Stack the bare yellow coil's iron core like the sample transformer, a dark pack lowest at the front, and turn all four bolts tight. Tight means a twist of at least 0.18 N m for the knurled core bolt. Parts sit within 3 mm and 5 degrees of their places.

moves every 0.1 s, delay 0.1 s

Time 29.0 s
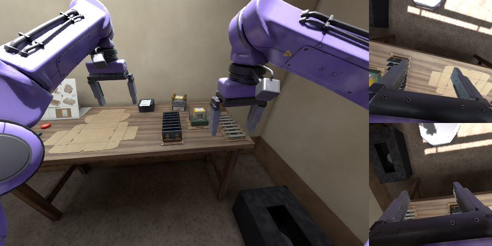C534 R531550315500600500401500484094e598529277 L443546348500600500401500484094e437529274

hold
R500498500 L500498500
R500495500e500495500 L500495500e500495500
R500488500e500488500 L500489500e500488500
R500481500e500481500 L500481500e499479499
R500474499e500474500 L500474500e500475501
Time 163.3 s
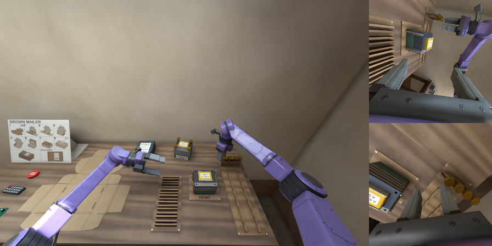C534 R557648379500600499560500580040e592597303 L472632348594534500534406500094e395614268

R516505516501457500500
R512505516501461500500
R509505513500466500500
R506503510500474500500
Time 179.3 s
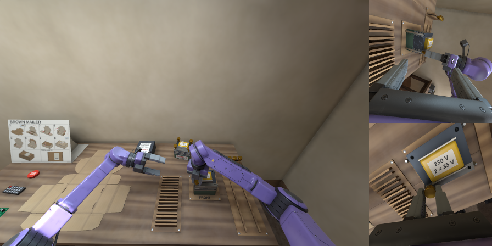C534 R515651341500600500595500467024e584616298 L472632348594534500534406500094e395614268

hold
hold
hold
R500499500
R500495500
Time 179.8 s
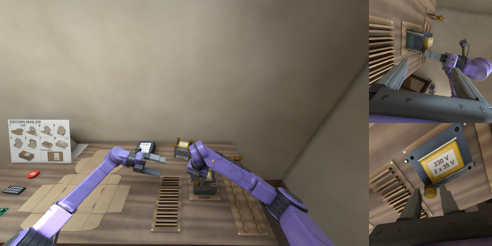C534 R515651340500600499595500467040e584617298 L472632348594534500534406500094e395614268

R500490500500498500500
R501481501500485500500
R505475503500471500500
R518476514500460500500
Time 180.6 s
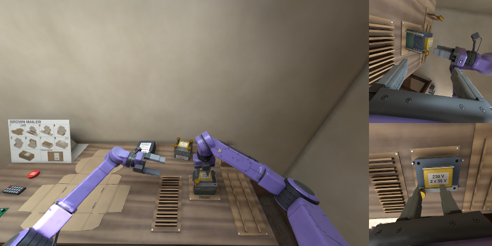C534 R524644348501600500598499518040e590607301 L472632348594534500534406500094e396614268

R558501549500455501500
R559502549500455501500e513483499
R559502549500455501500
R559502549501455500500
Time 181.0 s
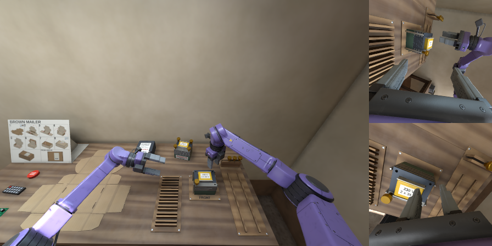C534 R543644364500600499577501564040e596599301 L472632348594534500534406500094e395614268

R559503549501455500500
R557507546501454500500
R554511541501454500500
R547515534501456500500
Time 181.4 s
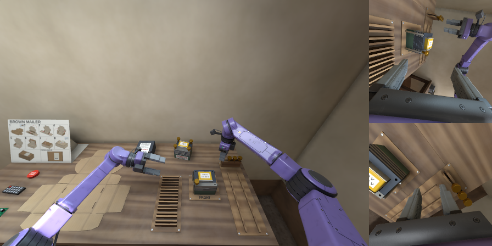C534 R560646378500600499540501592040e595594303 L472632348594535500535406500094e395614268

R540516527501461500500
R529514519501470500500
R519510512501479500500
R511506506
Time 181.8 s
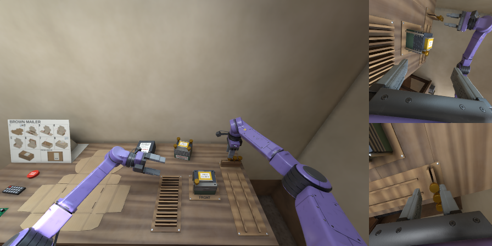C534 R570650385500600500505500600040e592593304 L472632348594535500535406500094e395614268

R505503503
hold
hold
hold
hold
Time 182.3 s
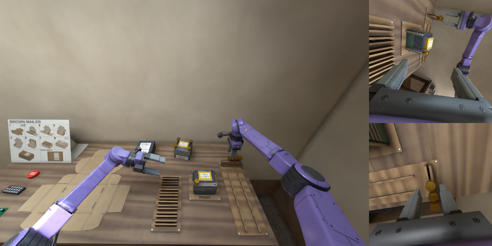C534 R572651386500600500501500600040e592593305 L472632348594534500534406500094e395614268

R499510500
R499519500
R499525500
R500524500
R501517500e496511499
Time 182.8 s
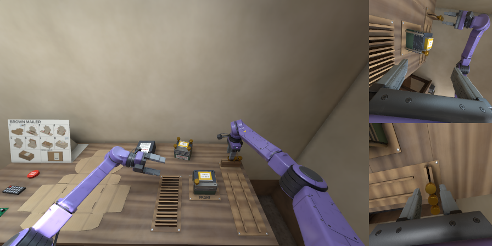C534 R571656386500600500501500600040e591595305 L472632348594534500534406500094e395614268

hold
hold
R500501500500500500460
hold
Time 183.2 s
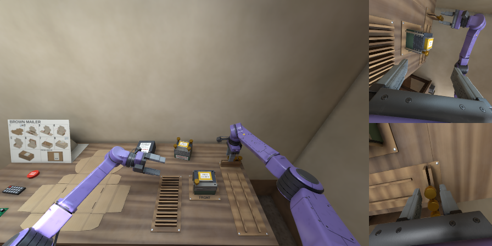C534 R572659386500600500501500600040e590597304 L472632348594535500535406500094e395614268

hold
hold
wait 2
R500482500500496500500
R499464499500493500500
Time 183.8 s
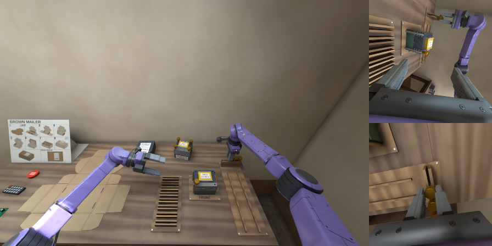C534 R572659386500600500501500600024e590597305 L472632348594534500534406500094e395614268

R495443496500487500500
R487431492500482500500
R473434483500476500500
R458444474499470500500
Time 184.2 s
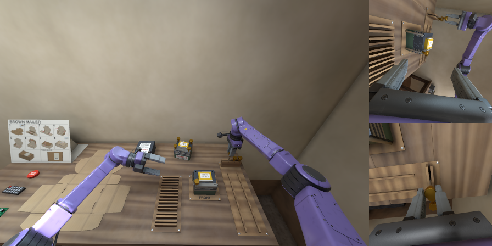C534 R571647386500600501491499600024e593591304 L472632348594534500534406500094e395614268

R443461467499468500500e507487497
R433475465499467500500e499494501
R426487464499468500500
R422494465499469500500
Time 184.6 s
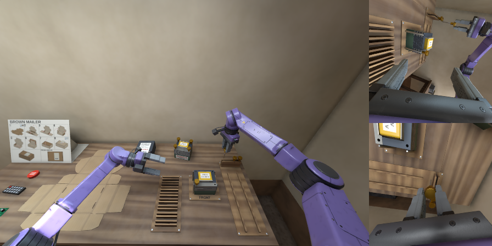C534 R554632377500600501457499590024e595586304 L472632348594534500534406500094e395614268

R420499465499470500500
R421500466500471500500
R428501468500474500500e471503513
R438501472500477500500
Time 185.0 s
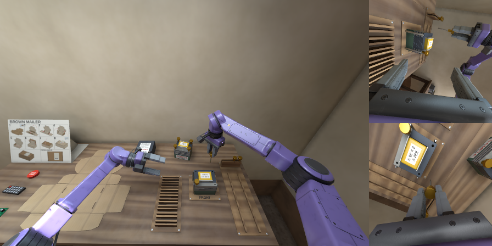C534 R534631368500600500435500576024e590585306 L472632348594534500534406500094e395614268

R453501479500483500500
R468501486500488501500
R482500492
hold
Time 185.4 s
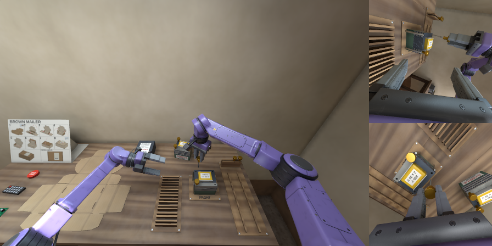C534 R518631361501600500420500561024e583586309 L472632348594534500534406500094e396614268

hold
hold
hold
R500507500499500499500
R500514499498500499500
